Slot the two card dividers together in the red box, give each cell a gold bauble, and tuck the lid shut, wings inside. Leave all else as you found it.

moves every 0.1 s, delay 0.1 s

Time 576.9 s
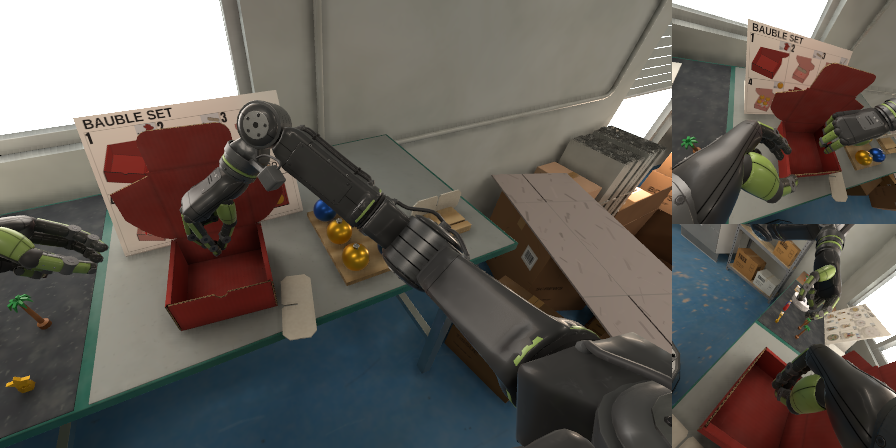C542 R447597344494600498408494461000t515542623i524551626m506551625r490542559l478540554e529584325 L415580321578561512537469412029t515476624i523431625m506431625r490460566l478461560e370575225

hold
hold
R510500497500501499500t500499501i500501500m501502501r500500501l501500501
R518502494501503499500t500484502i501515502m501517502r500500502l501499502
R523504492501504499500t500468501i502531501m501532501r500498503l500499504
R525505492500505499500t500465500i500532500m500534499r500498504l500499504
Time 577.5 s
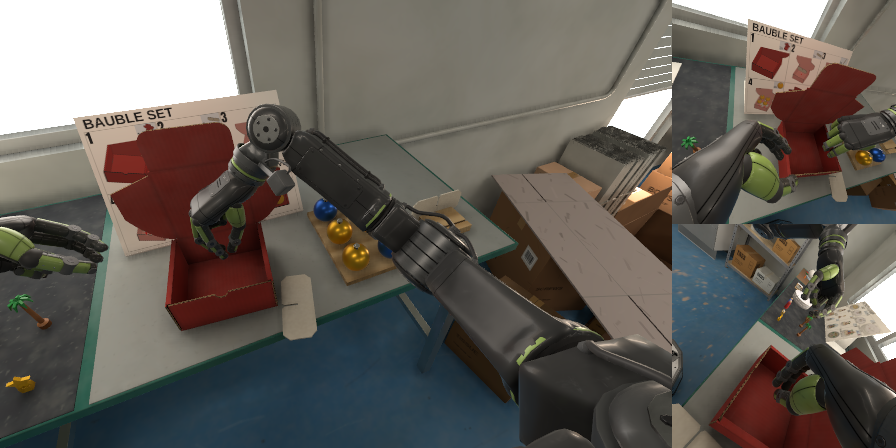C542 R452598343495600499407495463009t515535625i525558627m507560626r490541562l479540556e533586325 L415580321578561512537469412029t515476624i523431625m506431625r490460566l478461560e370575225

R526505492500505499500i499520499r500499503
R526505491501505498500i498513498
R525505491501505498500r500501501
R525504491500505499500r500501501
R526504491500504499500
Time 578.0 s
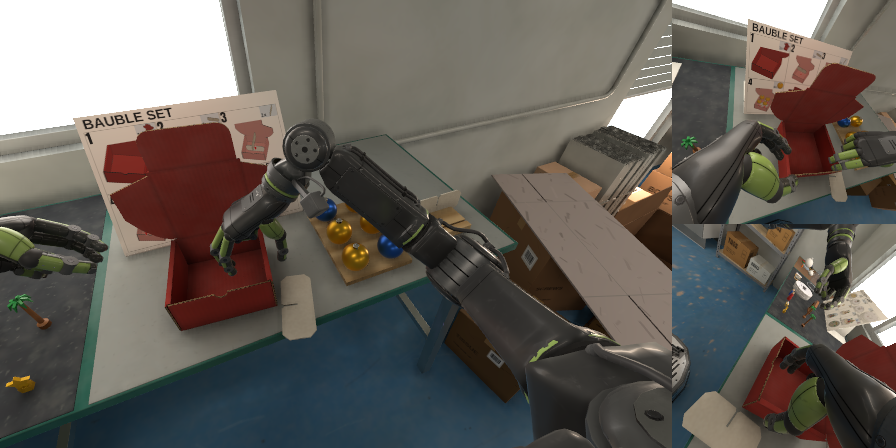C542 R466602338498600501404498473069t515504624i524589625m507589625r490540565l479539559e546592323 L415580321578561512537469412029t515476624i523431625m506431625r490460566l478461560e370575225

R526505491500504498500
R525505492500505498500
R524505492500505499500
R522504492500504499500
R518503494500503499500
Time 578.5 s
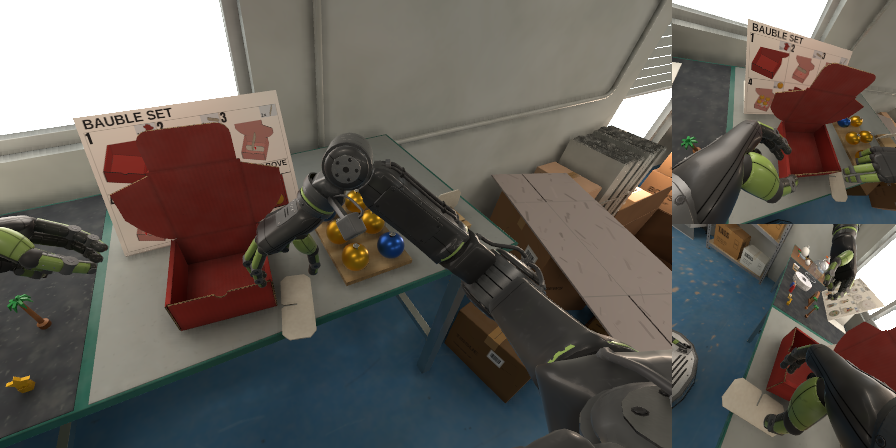C542 R479605334500600501402500481070t515504624i524590625m507589625r490540566l479539559e560596320 L414580321578561512537469412029t515476624i523431625m506431625r490460566l478461560e369575225

R511501496500502499500
R505501498
R501507499
R500514500
R501519499
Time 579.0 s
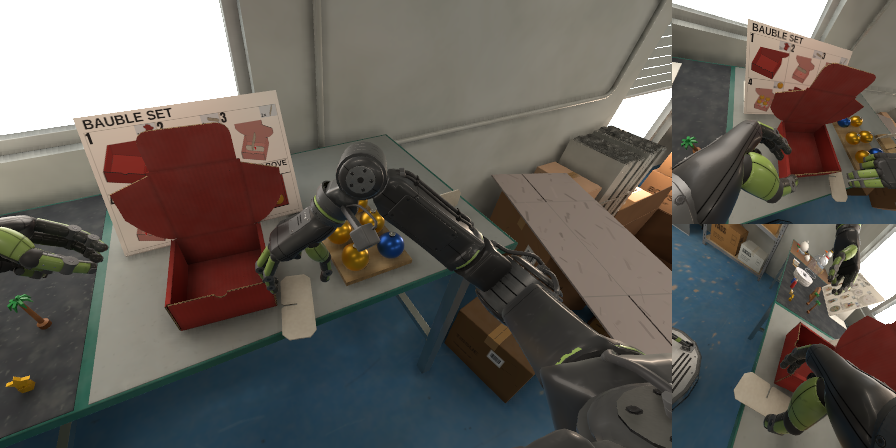C542 R483608333501600501401502484070t515504624i524590625m507589625r490540566l479539559e565597318 L414580321578561512537469412029t515476624i523431625m506431625r490460566l478461560e369575225

R501521499
R501520499
R501515500
R501508500
hold
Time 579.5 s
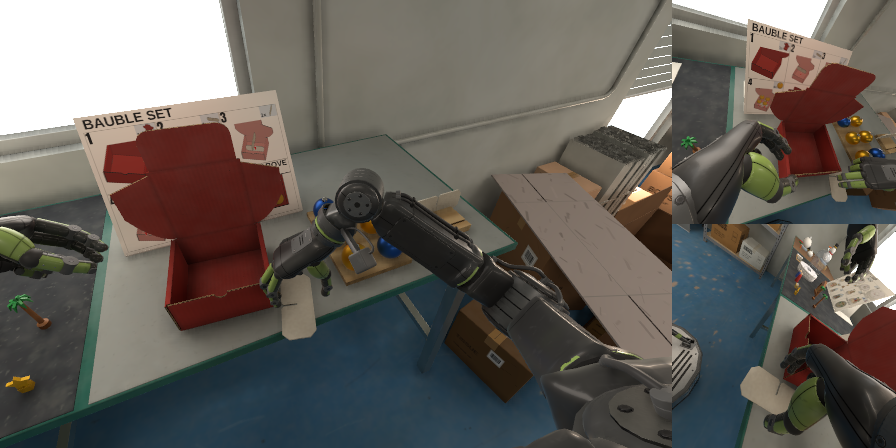C542 R483618333501600501401502484070t515504624i524590625m507589625r490540566l479539559e567601314 L414580321578561512537469412029t515476624i523431625m506431625r490460566l478461560e369575225

R501500499
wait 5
R500499499
hold
hold
hold
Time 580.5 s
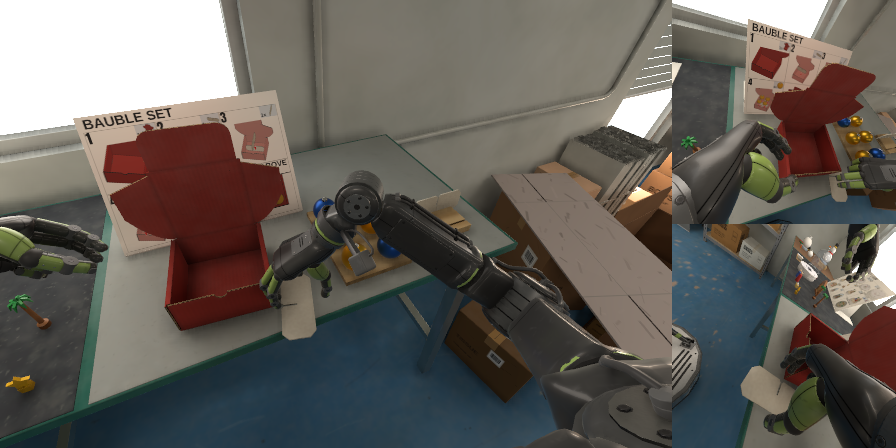C542 R482618333501600501401502484070t515504624i524590625m507589625r490540566l479539559e567602314 L414580321578561512537469412029t515476624i523431625m506431625r490460566l478461560e369575225

R500506499
R499513498
R499516498
R500515499500500500500
R501513499
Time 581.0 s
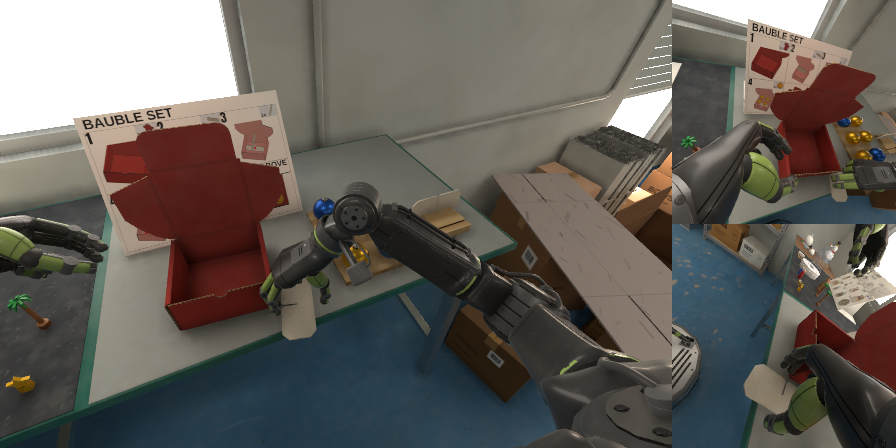C542 R482624332502600501401502484070t515504624i524590625m507589625r490540566l479539559e568604312 L414580321578561512537469412029t515476624i523431625m506431625r490460566l478461560e369575225

R501510500
R501506500
hold
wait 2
R501500499
R501502499
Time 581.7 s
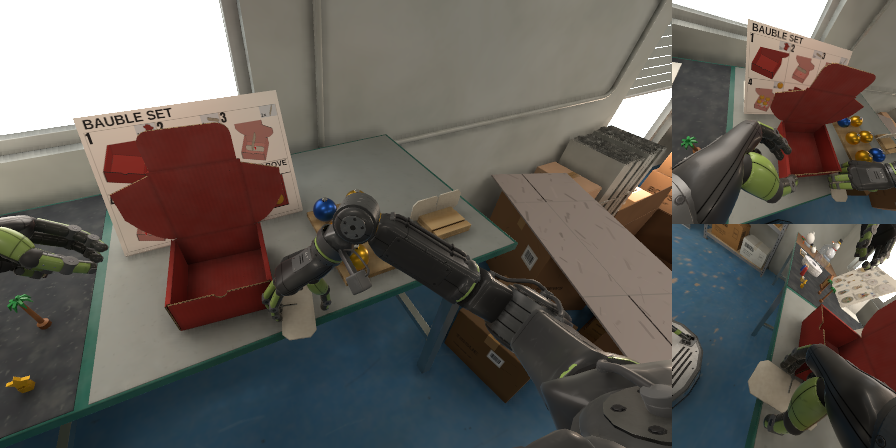C542 R482628332502600501401502484070t515504624i524590625m507589625r490540566l479539559e568605310 L414580321578561512537469412029t515476624i523431625m506431625r490460566l478461560e369575225

R501503500500500499500
R501504500
R500503499
R501499499m500500501
hold
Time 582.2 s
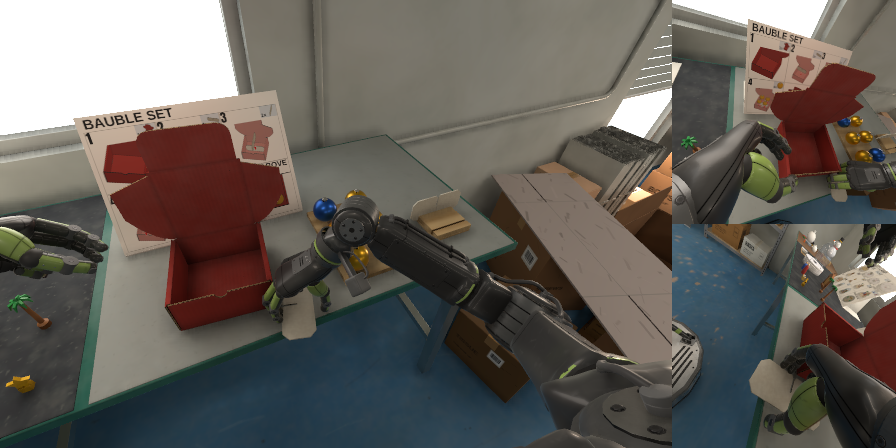C542 R482629332502600501401502484070t515504624i524590625m506589624r490540566l479539559e568606310 L414580321578561512537469412029t515476624i523431625m506431625r490460566l478461560e369575225

Ri500499500m500501501
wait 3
Rt500502500i500496500m500498500
Rt500505500i500494500m500495500
hold
Rt500505500i500494500m500495500
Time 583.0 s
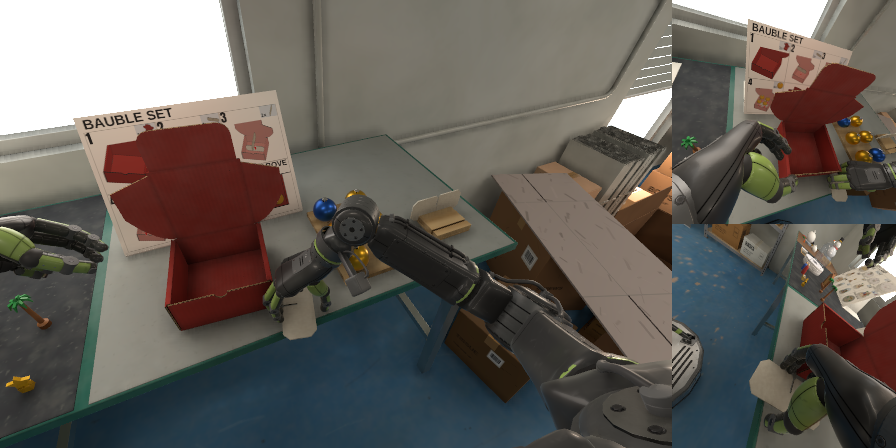C542 R482629332502600501401502484066t515506624i524587625m506588625r490540566l479539559e568606310 L414580321578561512537469412029t515476624i523431625m506431625r490460566l478461560e369575225

Rt500504500i500494500m500499500
Rt500504500i500495500
Rt500504500i500495500m500501500
Rt500504500i500495500m500501500
Rt500504500i500495500
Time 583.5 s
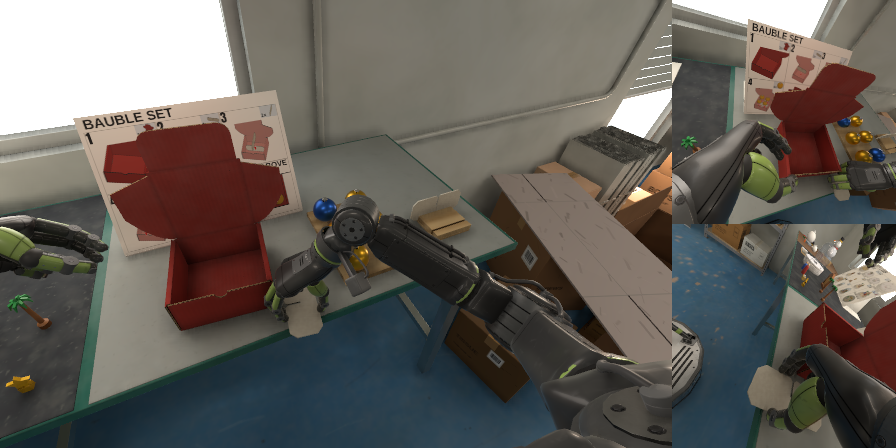C542 R482629332502600501401503484054t515512624i524579625m506584625r490540566l479539559e568606310 L414580321578561512537469412029t515476624i523431625m506431625r490460566l478461560e369575225

Rt500504500i500495500
Rt500504500i500501500
R500500499t500503500i500499500m500498500
Rt501507499i500497499m500496499r500500497l500500498
Ri500496500m500496500l501500497
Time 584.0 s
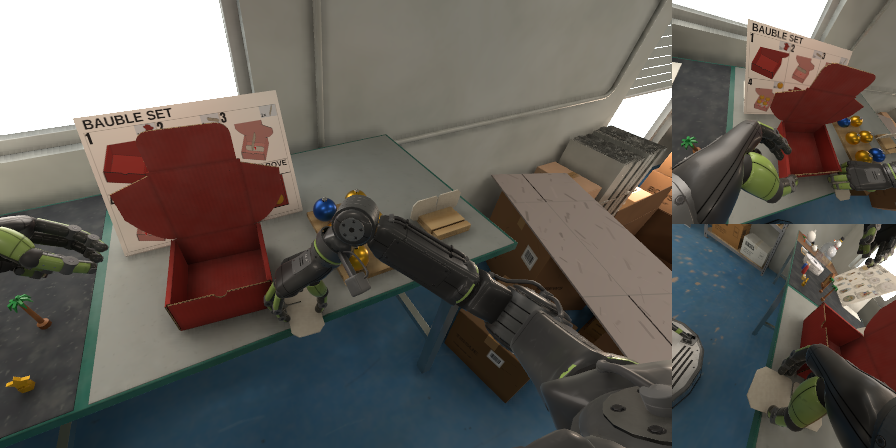C542 R482629332502600501401503484050t515515625i524576625m506584625r490540566l479539559e568606310 L414580321578561512537469412029t515476624i523431625m506431625r490460566l478461560e369575225

Rt501506499
Rr500500497l501501497
hold
Rr500500497l500500498
Rr500500497l500500498
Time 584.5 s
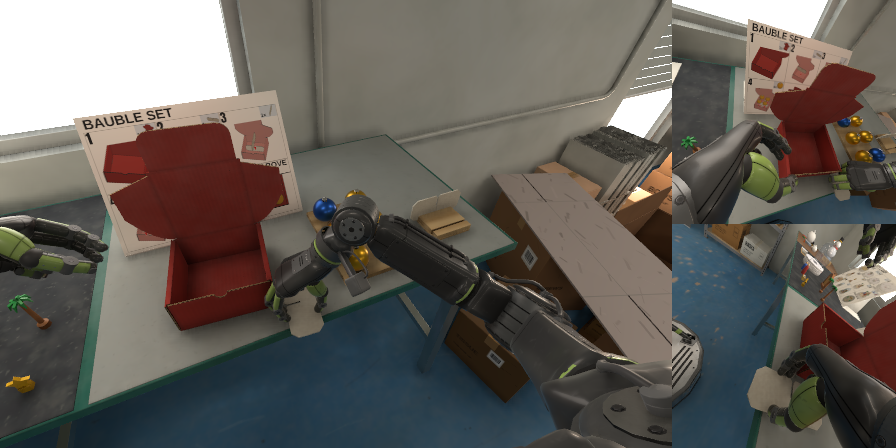C542 R482629332502600501401502484047t515516624i524575625m506581625r491540561l479540555e568606310 L414580321578561512537469412029t515476624i523431625m506431625r490460566l478461560e369575225

hold
hold
Rr499501499l500501499
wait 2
R501496500r500501499
R501493500
R500491500r500501499
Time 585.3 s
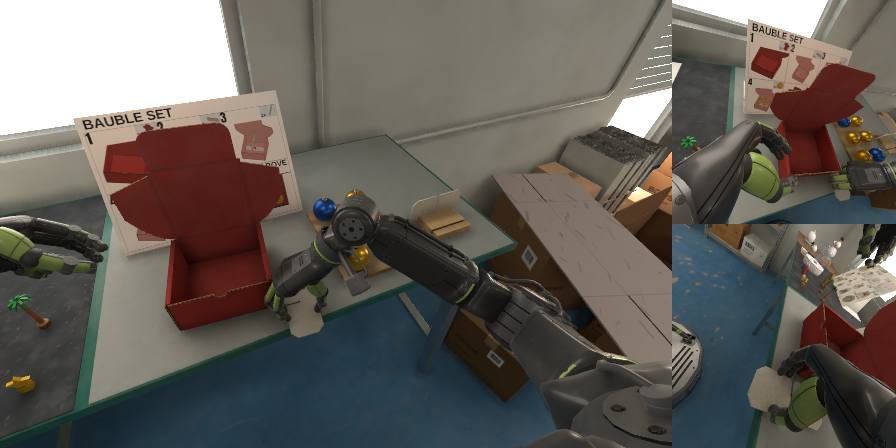C542 R482629332502600501401503484045t515517624i524575626m506581625r490541558l478541553e568605310 L414580321578561512537469412029t515476624i523431625m506431625r490460566l478461560e369575225

R500490499
R501490499
R501490499
R501490500
R501491500
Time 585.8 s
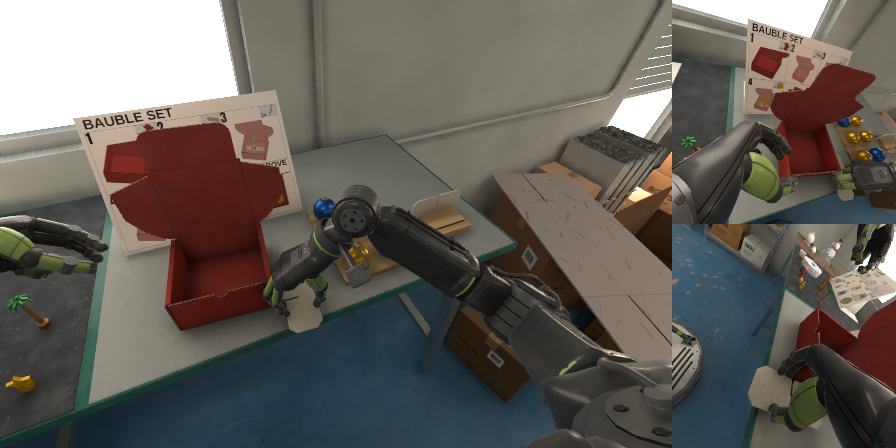C542 R482624332503600501401503484045t515518624i524575626m506581625r490542557l479541552e568604312 L414580321578561512537469412029t515476624i523431625m506431625r490460566l478461560e369575225

hold
R500497499
hold
hold
hold
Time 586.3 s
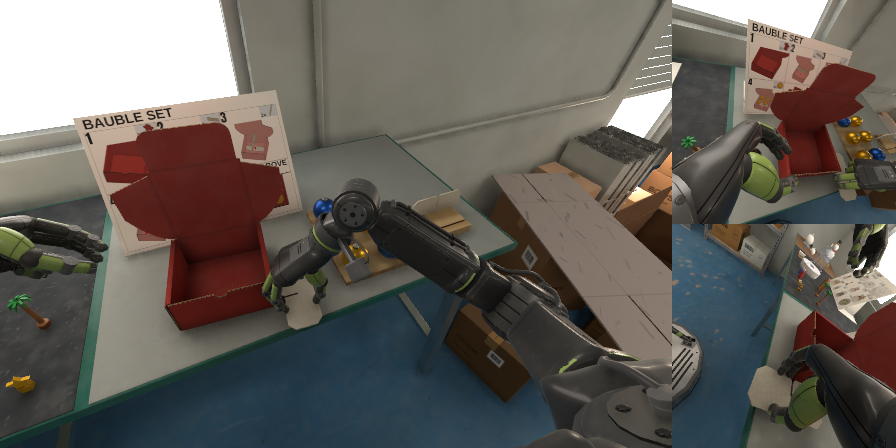C542 R482622332503600501401503484045t515518624i524575626m506581625r490542557l479541552e567603313 L414580321578561512537469412029t515476624i523431625m506431625r490460566l478461560e369575225

R501490500501499500500
R501480499502498499500 L502499500
R501475499503498499500
R500475499503497499500
R499473500505496497500
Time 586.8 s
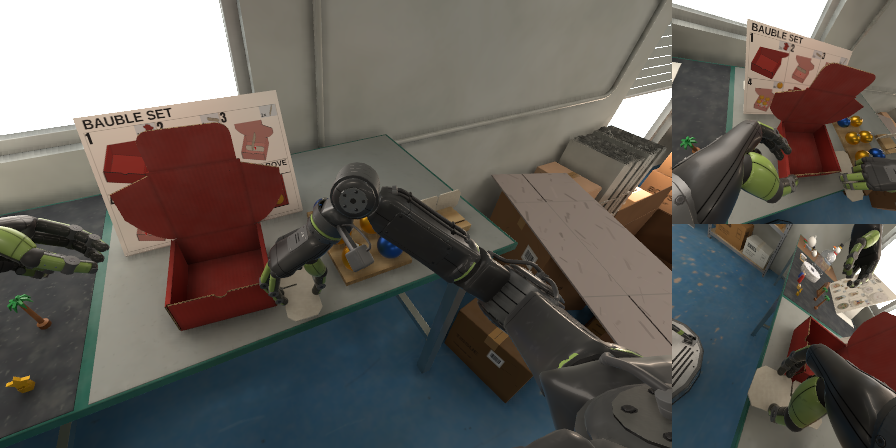C542 R482614332504600504402504481045t515518624i524575626m506581625r490542557l479541552e566600315 L415580321578561512537469412029t515476624i523431625m506431625r490460566l478461560e369575225

R497473502507494496500 L501498500
R495477506510492495500
R493481508512490494500 L502499500500500501500
R492482509513489494500 L506497504500501506500
R492482509513489494500 L511494509500501511500
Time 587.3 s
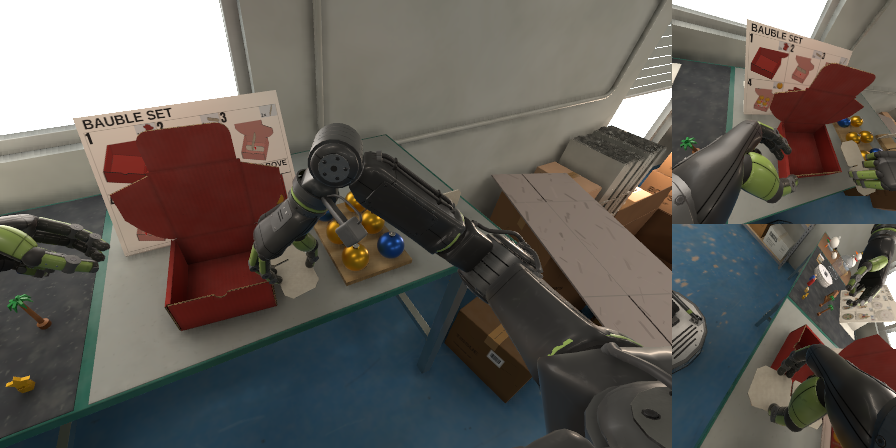C542 R479601336511597522407518469045t515518624i524575626m506581625r490542557l479541552e558591323 L415580322577562512538470412029t515476624i523431625m506431625r490460566l478461560e370575226

R493482510513489494500 L516492513500501515500
R493483510514489494500 L520492516500502518500
R492486508514490494500e490476509 L521492518501502519500
R493489506514490494500e493476508 L521492518501502519500
R493492504514489494500e491484505 L521492517500502519500
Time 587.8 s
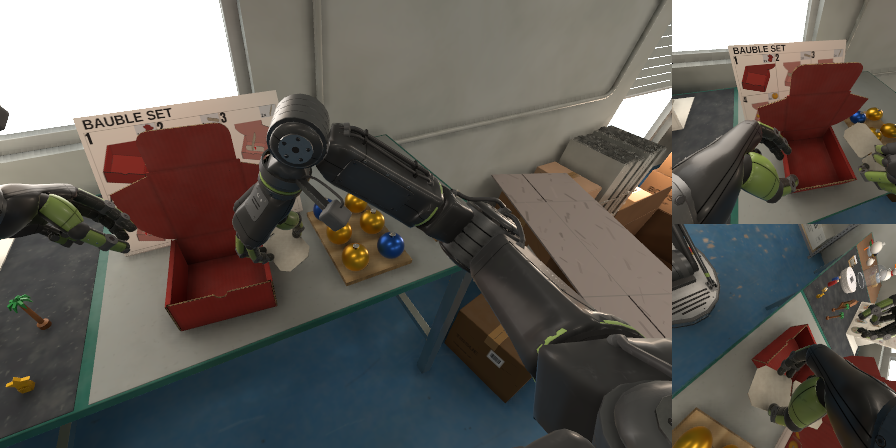C542 R475593342515586549417538458045t515518624i524575626m506581625r490542557l479541552e550580328 L423577330555583510542483411029t515476624i523431625m506431625r490460566l478461560e373570241

R492496501513488494500e490490503 L521492517500502519500
R492498500513489494500 L521492517501502519500
R492499500514489494500 L521493517501502519500
R492499500513489494500 L521493517500502519500
R492499500513489494500 L521493516500502518500
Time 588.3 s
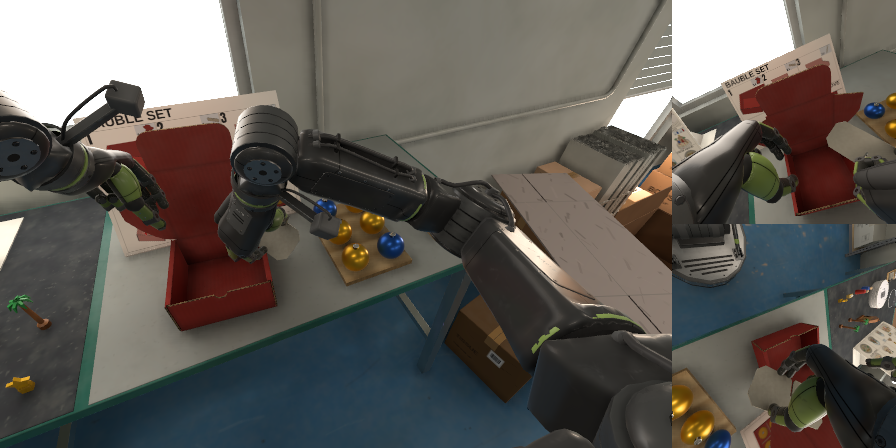C542 R470591344512569572433559455045t515518624i524575626m506581625r490542557l479541552e545573330 L433574339523597510542499409029t515476624i523431625m506431625r490460566l478461560e383561259

R492500500513489494500 L518494514500502516500
R491500500514489494500 L514496510501502513500
R491499500514489494500 L508497505501501507500
R492499500513489494500 L503498501
R492499500513489494500 L500499499500500500500
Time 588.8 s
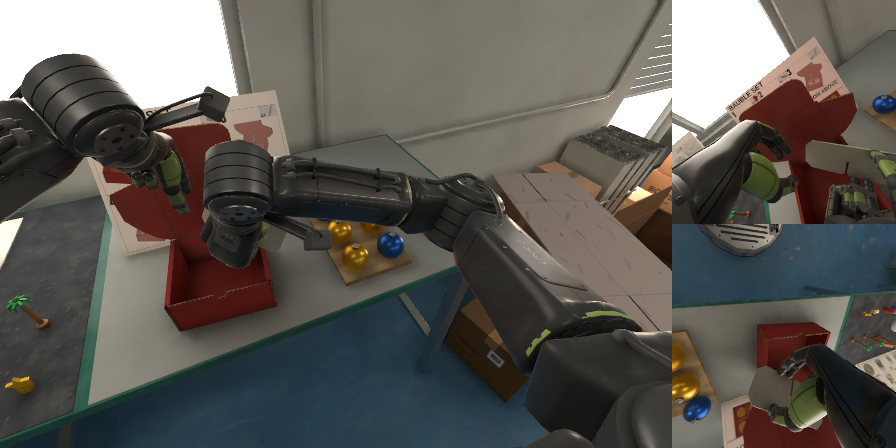C542 R465591345502547588450577460045t515518624i524575626m506581625r490542557l479541552e540570331 L439573345501600510539508408029t515476624i523431625m506431625r490460566l478461560e393554271

R492500501514489494500 L500499499
R492500501514489494500
R493499501513489494500
R493499501513489494500
R493500501513489494500
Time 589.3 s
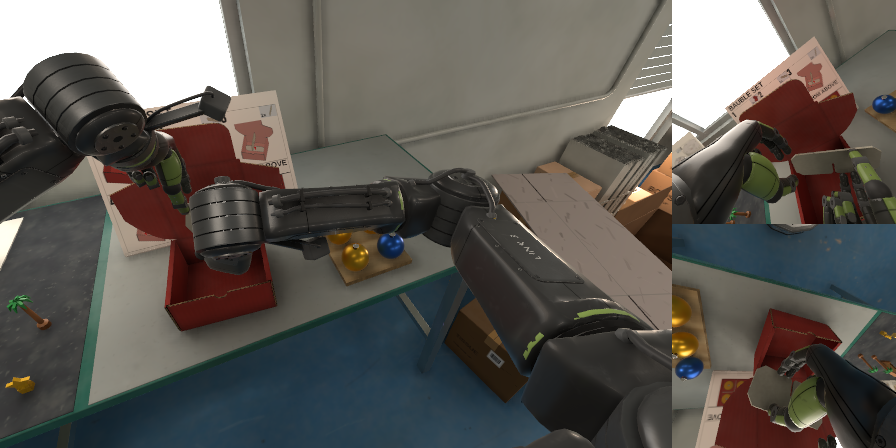C542 R460590347488524596467591473045t515518624i524575626m506581625r490542557l479541552e539568331 L439573345501600509539508408029t515476624i523431625m506431625r490460566l478461560e393553271

R493500501513489494500
R493500502514489493500
R493499503514489493500
R493499502513490494500
R494500502511491495500
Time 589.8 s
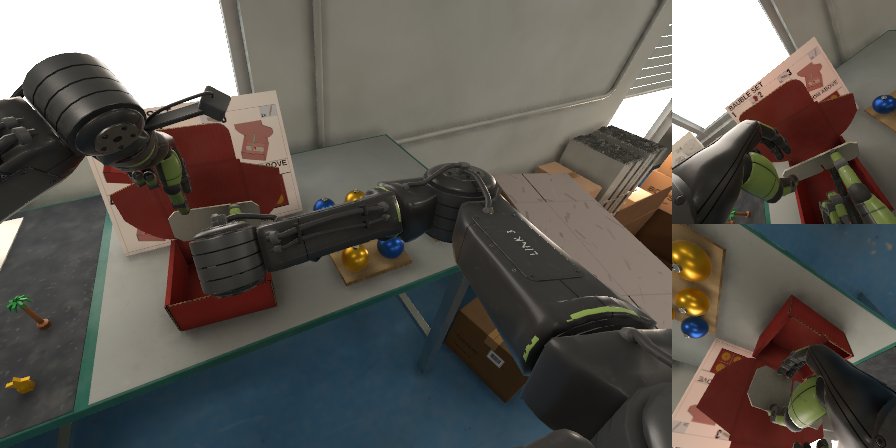C542 R455589349469502595483598492045t515518624i524575626m506581625r490542557l479541552e538566331 L439573345501600509539508408029t515476624i523431625m506431625r490460566l478461560e393553271

R495499501509493496500
R498499500505496498500
hold
hold
L499506501498501499500
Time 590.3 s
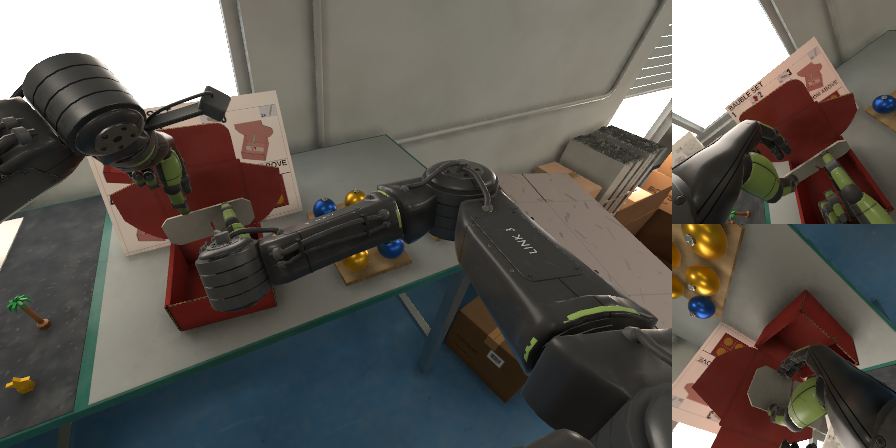C542 R453589349461494592488599502045t515518624i524575626m506581625r490542557l479541552e538565331 L439573345501600509539508408029t515476624i523431625m506431625r490460566l478461560e393553271

L498514503495502498500
L498518503496502498500
L500517502498501499500
L501516501
L501514500e499505499
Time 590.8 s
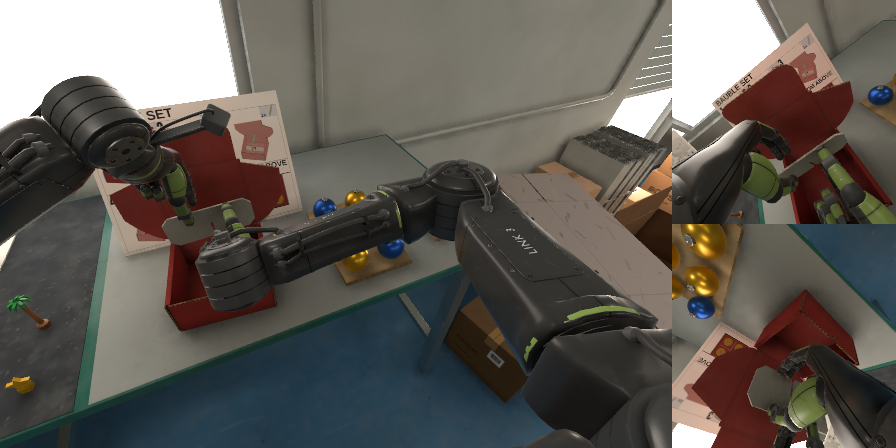C542 R453589349461494592488599501045t515518624i524575626m506581625r490542557l479541552e538565331 L439581347504600504537502407029t515476624i523431625m506431625r490460566l478461560e393557271

L501508499
L501502499
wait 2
L500499499
hold
Lt500495500i500504500m500505500
hold
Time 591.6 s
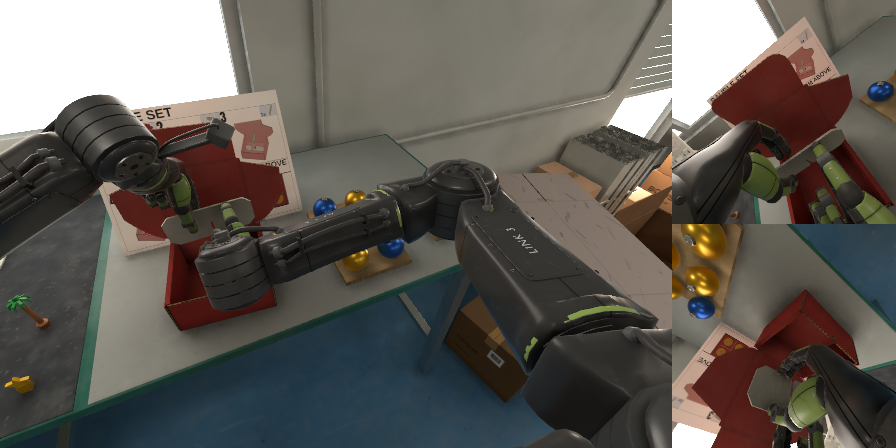C542 R453589349461494592488599501045t515518624i524575626m506581625r490542557l479541552e538564331 L439584347504600504537502407029t515476624i523431625m506431625r490460566l478461560e393558270

Lt500495500i500504500m500505500
Lt500495500i500504500m500505500
Lt500496500i500504500m500505500
Lt500496500i500504500m500505500
Lt500496500i500504500m500505500
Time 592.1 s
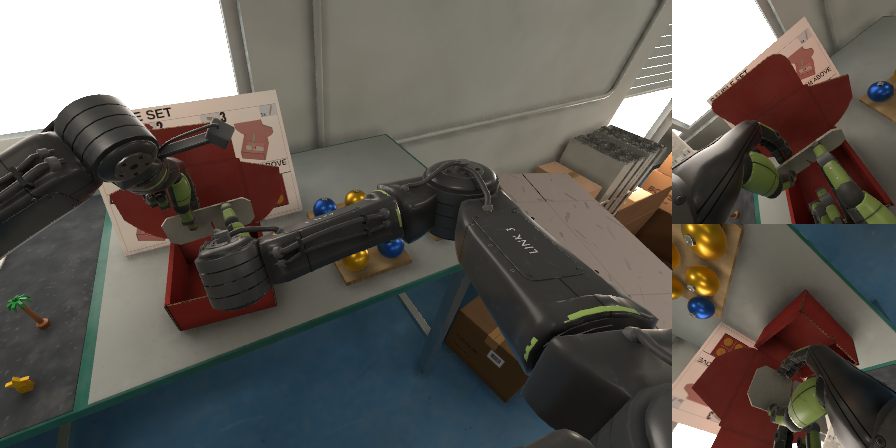C542 R453589349461494592488599501045t515518624i524575626m506581625r490542557l479541552e538564331 L439584347504600504537502407015t515468624i523437625m506439625r490460566l478461560e393558270

Lt500496500i500504500m500505500
Lt500495500i500504500m500505500
Lt500495500i500505500m500505500
Lt500495500i500505500m500504500
Lt499500500i500505500m500501500
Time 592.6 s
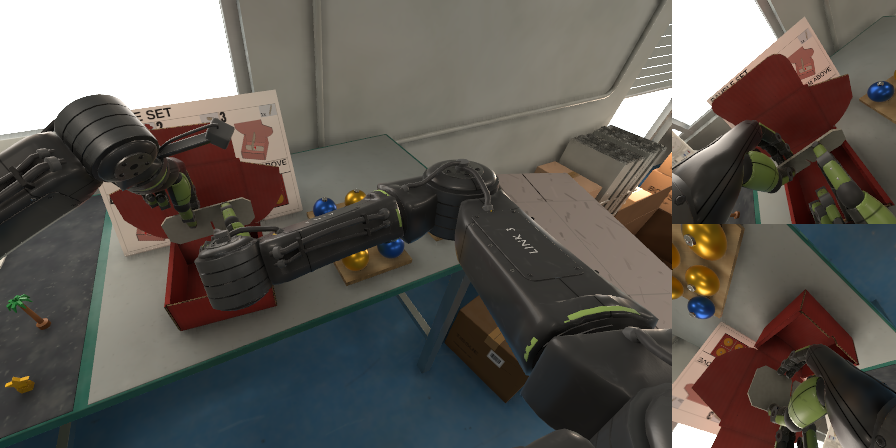C542 R453589349461494592488599501045t515518624i524575626m506581625r490542557l479541552e538564331 L439584347504600504537502407003t515463625i524443625m506446626r490460566l478461560e393558270

Lt500500499i500505500
Lt500493498i500501499m500504498
Lt501486496i499503498m500506497r500500497l501500498
Lt502482494i498504497m500508496
Li498505498r500500497l501500497
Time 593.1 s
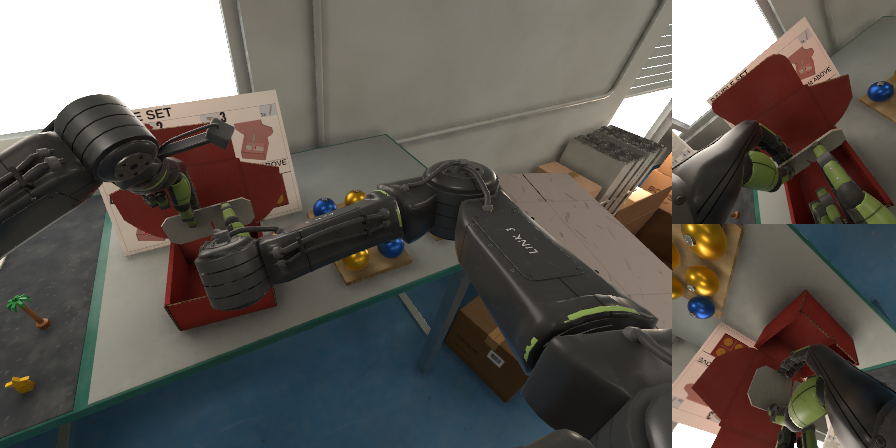C542 R453589349461494592488599501045t515518624i524575626m506581625r490542557l479541552e538564331 L439584347504600504537502407000t515461625i524447625m506447626r490460566l479461559e393558270

Lr500500497l501500497
Lm499509496r500500497
Lt501485495r500500497l500500498
Lr500500497l500500498
hold
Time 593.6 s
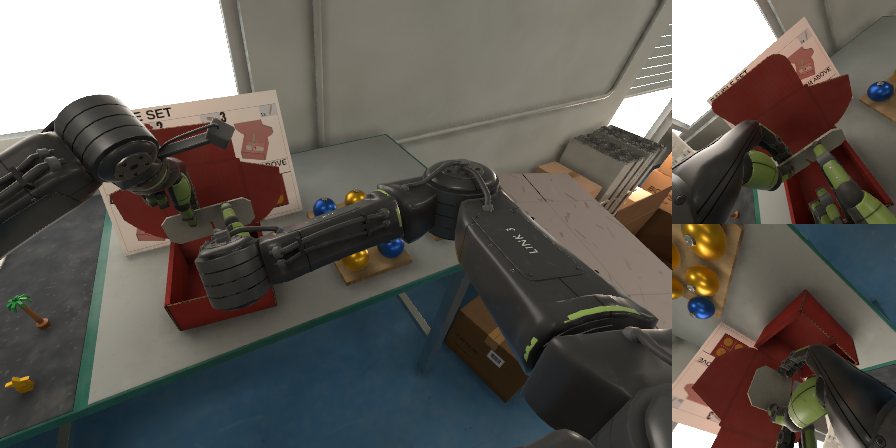C542 R453589349461494592488599501045t515518624i524575626m506581625r490542557l479541552e538564331 L439584347504600504537502407000t515460624i523447625m507447626r490460561l479461555e393558270

Rt500501500i499500500m500501500r500500502l500500501 Lm498509495r500499497l500499498
R501499498t500496501i499505500m500502500l500500503
Rt500493501i500508500r500500505l500499503
R501499498t500492500m500502500r500499504l501497504 Lm500508496r500499499l500499499
R503499493l501498503
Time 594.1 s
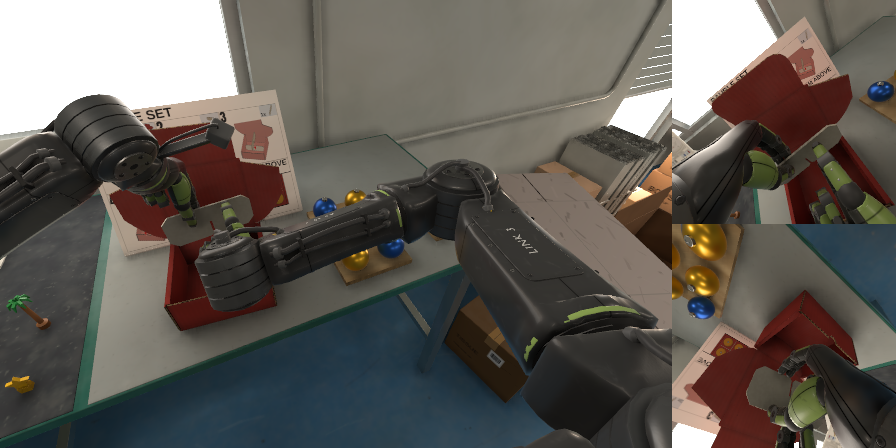C542 R453589349461494592488599501051t515515625i523579626m506582625r490542560l478541555e538565331 L439584347504600504537502407000t515460625i523446625m506448626r490459557l479460552e393558270

R505499487r500500502l501499504
R507500485r500500502l500500502 Lr499499499l500499499
R507500486r500500502
R504500491
R502499496r500499501
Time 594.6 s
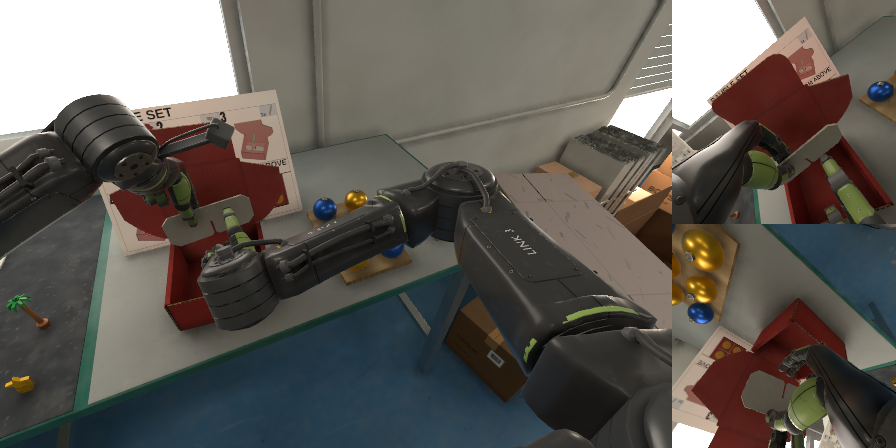C542 R455589343461494592488599501058t515510624i524583626m506583625r490541564l479538559e538565331 L439584347504600504537502407000t516460625i523446625m507448626r490458556l478458551e393558270

R501499498r500499501
hold
hold
R506499502498504504500t500513500i500488500m500488500
R511499506496508507500
R516499508495511510500t500512500i500488500m500488500
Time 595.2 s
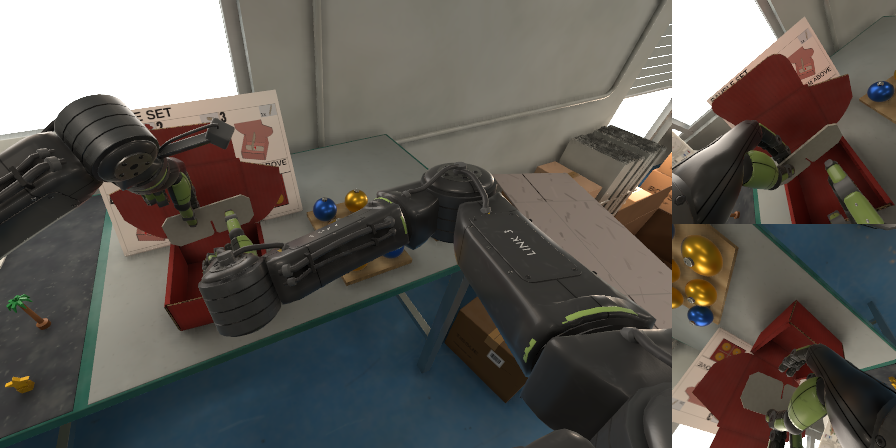C542 R457589343464494593486599500054t515512624i524581626m506581625r490540566l479538559e539566331 L439584347504600504537502407000t516460625i523446625m507448626r490458556l478458551e393558270

R518499509495512512500t500503500m500495500 L499499498
R519499510494513512500t500502500m500497500 L491499494500500496500
R519499510494513512500t500502500m500498500 L481499489500500491500
R518499510494513512500i499497499m500498499l500501500 L471500484500500487500
R518499510494513512500t500502500i500499500m500499500 L465500481500500484500
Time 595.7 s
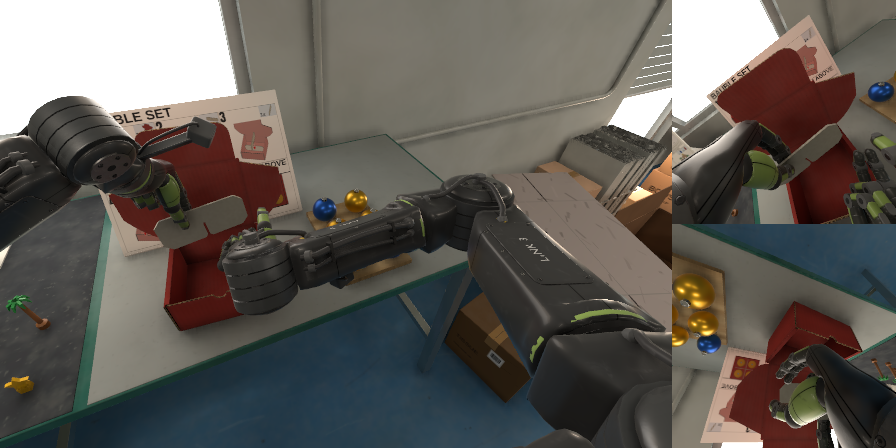C542 R467590348486499599465594496030t515523624i524569626m506569625r490540566l479538559e545570331 L435584345510599504537500407000t516460625i523446625m507448626r490458556l478458551e388560266

R518498510494513512500 L463500480500500483500
R519498510494513512500i500501500 L463501480500500483500
R519499511495513512500 L464501480500500484500
R520499511495514512500 L463501480500500484500e483507463
R520498511494513512500 L463501480500499483500
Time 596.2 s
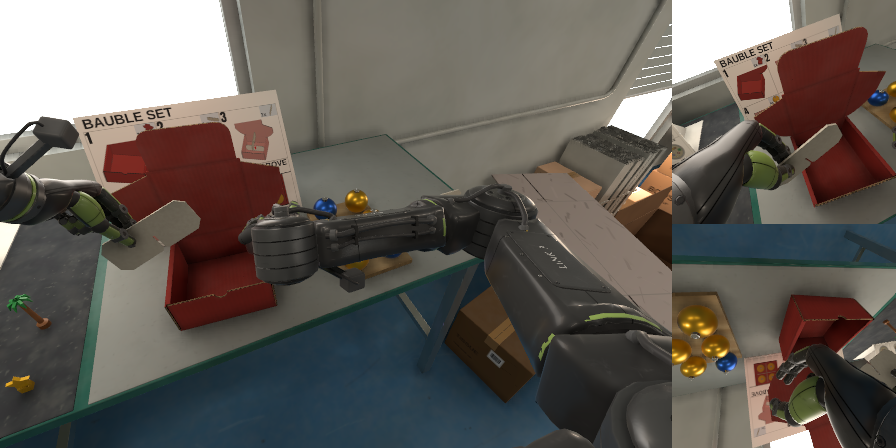C542 R478590355509510599443582497028t515525624i524568625m506568625r490540566l478539559e554574330 L416584335540592504535489407000t516460625i523446625m507448626r490458556l478458551e375568246

R519498511494513512500 L463501480500499483500
R519499511494513512500 L464501481500500483500
R520498512494513513500 L466501482500500484500i500506498m498509495r500499500
R521498512494513513500 L472501484500500487500
R521498512494513512500 L480501488499500490500
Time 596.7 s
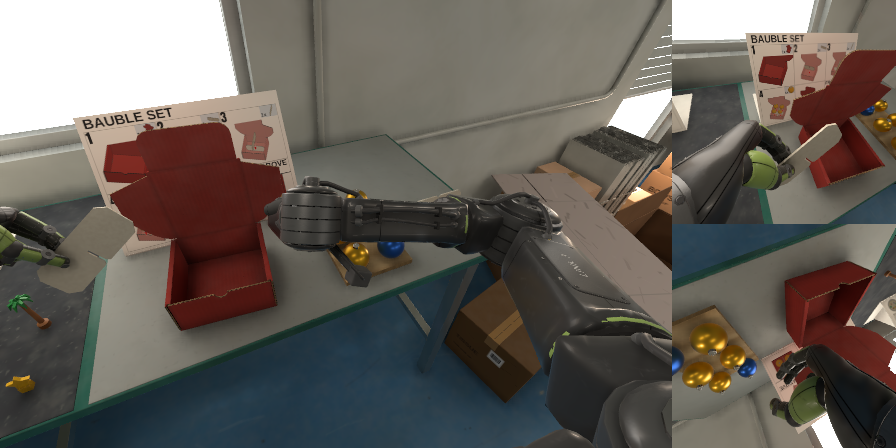C542 R489590361529526592426567505028t515525624i523568625m506568625r490540566l478539559e562576328 L397585325566575504530478407000t516460625i523446625m507448626r490458556l478458551e370572229

R520498512494513512500 L490500493
R520499512494513512500e515499496 L497500498500500498500i499505498m500508496
R521498512494513512500
R521498512494513512500
R521498512494513512500 L502498499
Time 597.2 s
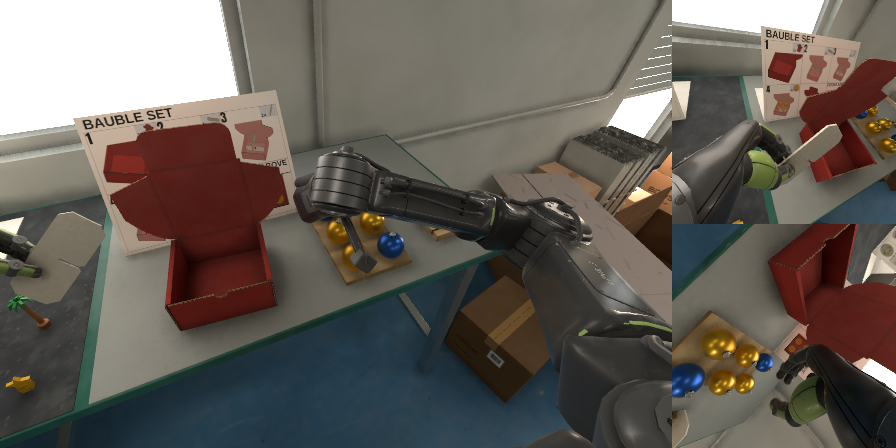C542 R500590367542545579415549518028t515525624i523568625m506568625r490540566l478539559e570577325 L391585322574568504528475407000t516460625i524446625m506448626r490457556l478458551e369573225

R521498512495513512500
R521498512495513512500
R521498512494513512500
R521498512494513512500
R522499512494513512500
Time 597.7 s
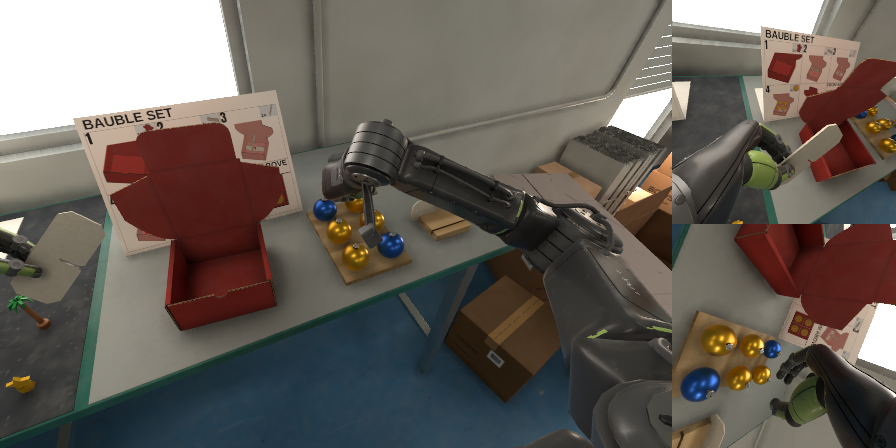C542 R511590373547563562412532535028t515525624i523568625m506568625r490540566l478539559e578577322 L391585322573568504528475407000t516460625i524446625m506448626r490457556l478458551e369573225

R522498513494513513500
R522498513494513513500
R521498512494513512500
R522498512494513512500
R522499512494513512500
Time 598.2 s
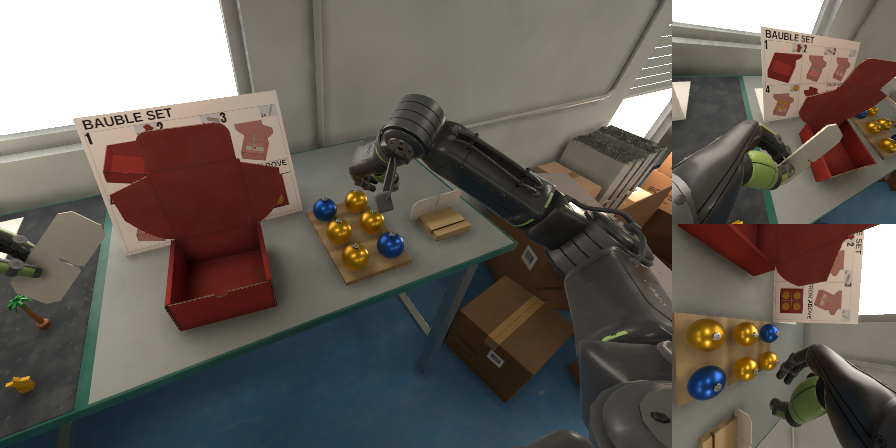C542 R523591379543580542417517553028t515525624i523568625m506568625r490540566l478539559e584577319 L391585322573568504528475407000t516460625i524446625m506448626r490457556l478458551e369573225

R522499512495513512500
R522499512495513512500
R523500512494513512500
R525503513494512512500
R527507514494513512500
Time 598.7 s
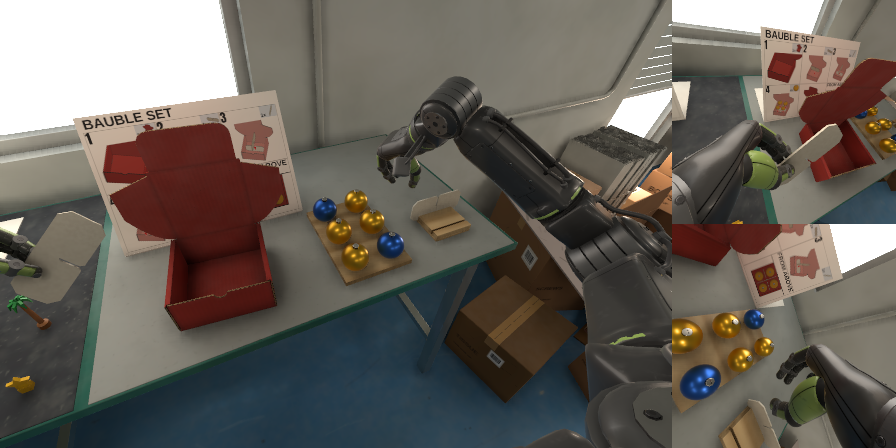C542 R534591386531592523430506571028t515525624i523568625m506568625r490540566l478539559e590577315 L391585322573568504528475407000t516460625i524446625m506448626r490457556l478458551e369573225

R529511515494513512500
R530514516494513512500
R531516516495513512500
R530516515495513512500
R526514513495511510500
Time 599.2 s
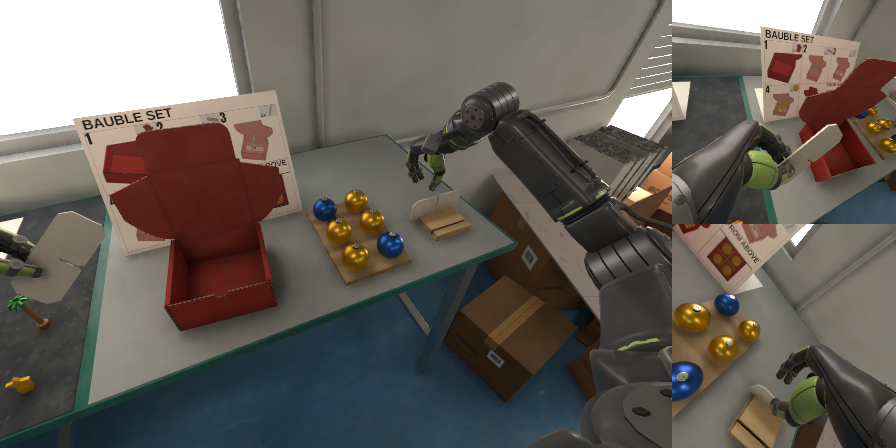C542 R549598394512599506449500586028t515525624i523568625m506568625r490540566l478539559e594578311 L391585322573568504528475407000t516460625i524446625m506448626r490457556l478458551e369573225

R521510510496508507500
R512505505498505504500
R504501501
Re502497500
hold
